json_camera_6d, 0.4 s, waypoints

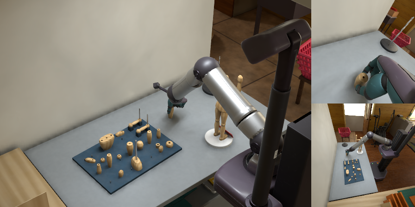R 74 28 2368, -24 70 68, 43 -55 72, 14, tips 15 27 125, 15 68 125, 7 45 63, -10 43 56, -22 41 51. Base. Camera 1517, 0 -79 -61
{"arm": {"position": [0.074, 0.028, 2.368], "rotation": [-0.870, -0.463, 0.168, 0.430, -0.549, 0.717], "gripper": 0.014, "thumb": [0.015, 0.027, 0.125], "index": [0.015, 0.068, 0.125], "middle": [0.007, 0.045, 0.063], "ring": [-0.010, 0.043, 0.056], "little": [-0.022, 0.041, 0.051]}, "base": [0.000, 0.000, 0.000]}

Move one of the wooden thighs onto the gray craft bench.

{"arm": {"position": [0.075, 0.029, 2.369], "rotation": [-0.871, -0.462, 0.169, 0.430, -0.549, 0.717], "gripper": 0.025, "thumb": [0.015, 0.019, 0.125], "index": [0.015, 0.075, 0.125], "middle": [0.007, 0.044, 0.070], "ring": [-0.010, 0.041, 0.062], "little": [-0.022, 0.039, 0.056]}, "base": [0.000, 0.000, 0.000]}
